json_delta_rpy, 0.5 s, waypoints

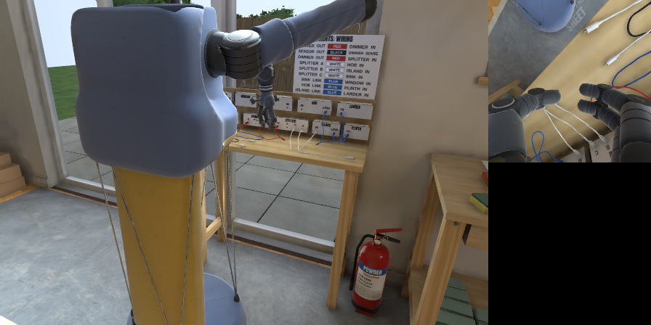R 509 -199 956, 6 -8 -100, 77 64 -1, 28, tips 0 -26 159, 15 25 160, -15 25 160. Camera -964 -661 1377, 86 34 -37, 38 -93 1

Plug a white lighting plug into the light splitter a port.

{"arm": {"position": {"x": 44.7, "y": 129.1, "z": -73.0}, "rotation": {"roll": -0.2, "pitch": -0.1, "yaw": -16.8}, "grip": 0.20, "thumb": {"thumb_x": 0.0, "thumb_y": -0.8, "thumb_z": -0.1}, "index": {"index_x": 0.0, "index_y": 1.1, "index_z": 0.0}, "middle": {"middle_x": 0.0, "middle_y": 1.1, "middle_z": 0.0}}}
